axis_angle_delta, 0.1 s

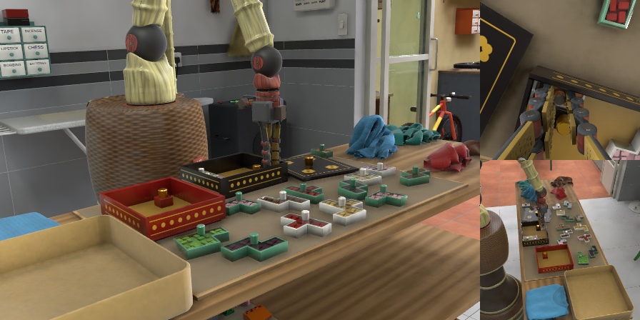R 485 -70 63, -1 0 -100, -6 -100 0, 14. Base. Camera 1042 -1245 398, -47 85 -24, 88 47 -4

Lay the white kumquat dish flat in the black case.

position: 0.0 0.0 0.0; gripper: 2.9
